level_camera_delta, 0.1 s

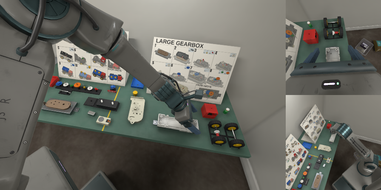R 244 463 276, 72 69 -13, -16 -1 -99, 97. Camera 550, 3 75 66, 100 -5 0

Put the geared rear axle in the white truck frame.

R556505487501500501513
